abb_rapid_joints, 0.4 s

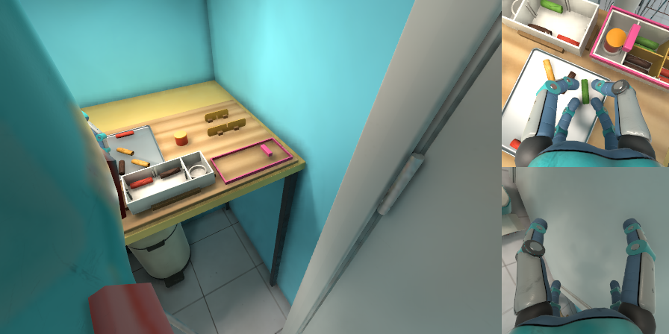R joints -28 7 8 64 110 -28 -46, 188 -365 689, 73 16 -66, 38 -91 20, 126, tips 0 -73 123, 72 0 123, 0 72 123, -72 0 123. L joints -36 37 36 87 82 -95 17, 91 559 914, 16 -54 -83, -55 -75 38, 29, tips 0 21 123, 21 0 123, 0 -22 124, -21 0 124. Torso joints 637. Base. Head 52 43. Camera 126 65 1236, 45 57 -68, 78 -62 0
T_ROB_R: MoveAbsJ [-28.2,6.7,8.5,64.4,110.2,-28.2,-45.8], vmax, fine, tool0;
T_ROB_R: g_MoveTo 126.1;
T_ROB_R: Set_thumb [0.0,-72.6,123.2];
T_ROB_R: Set_index [72.4,0.0,123.3];
T_ROB_R: Set_middle [0.0,72.4,123.3];
T_ROB_R: Set_ring [-72.4,0.0,123.3];
T_ROB_L: MoveAbsJ [-35.6,37.1,35.9,86.5,82.0,-95.1,16.7], vmax, fine, tool0;
T_ROB_L: g_MoveTo 29.4;
T_ROB_L: Set_thumb [0.0,21.1,123.4];
T_ROB_L: Set_index [21.1,0.0,123.3];
T_ROB_L: Set_middle [0.0,-21.7,123.5];
T_ROB_L: Set_ring [-21.5,0.0,123.6];
Set_torso [636.6];
Set_base [0.0,0.0,0.0];
Set_head [51.5,43.1];

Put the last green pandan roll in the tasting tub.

T_ROB_R: Set_middle [0.0,72.3,123.3];
T_ROB_L: MoveAbsJ [-35.4,37.3,35.6,85.5,81.5,-94.9,15.5], vmax, fine, tool0;
T_ROB_L: g_MoveTo 29.3;
T_ROB_L: Set_index [20.8,0.0,122.7];
T_ROB_L: Set_middle [0.0,-21.5,122.9];
T_ROB_L: Set_ring [-21.2,0.0,123.5];
Set_base [0.1,0.0,0.0];
Set_head [51.4,43.0];
